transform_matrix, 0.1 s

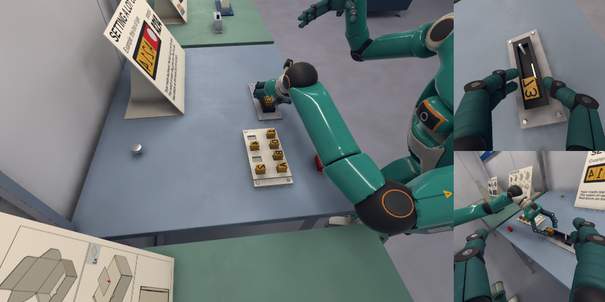R 454 -217 230, 41 88 -23, 85 -46 -23, 126, tips 0 -75 146, 12 74 147, -12 74 147. L 591 -67 46, 22 -66 -72, -96 -1 -29, 37, tips 0 29 145, 12 -24 146, -12 -26 146. Base. Camera 628 550 495, 10 -63 -77, -99 -16 0
right matrix: 0.315 0.854 0.413 0.454 0.102 -0.464 0.880 -0.217 0.944 -0.235 -0.233 0.230; gripper: 0.126; thumb: 0.000 -0.075 0.146; index: 0.012 0.074 0.147; middle: -0.012 0.074 0.147
left matrix: -0.186 -0.957 0.224 0.591 -0.750 -0.009 -0.661 -0.067 0.634 -0.291 -0.716 0.046; gripper: 0.037; thumb: 0.000 0.029 0.145; index: 0.012 -0.024 0.146; middle: -0.012 -0.026 0.146
base: 0.000 0.000 0.000

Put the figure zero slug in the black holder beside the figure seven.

left matrix: -0.186 -0.957 0.223 0.591 -0.750 -0.008 -0.661 -0.067 0.635 -0.291 -0.716 0.046; gripper: 0.034; thumb: 0.000 0.027 0.145; index: 0.012 -0.024 0.147; middle: -0.012 -0.025 0.146
